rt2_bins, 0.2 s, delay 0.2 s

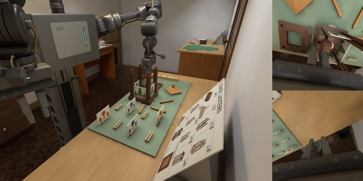R 490 -390 1086, 0 0 -100, -18 -98 0, 22. L 436 294 949, 0 0 -100, 8 -100 0, 11. Base. Camera 867 -509 1312, -49 74 -46, 84 55 -1

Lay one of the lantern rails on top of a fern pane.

0 128 128 128 128 128 128 204 128 128 127 128 128 128 255 128 128 128
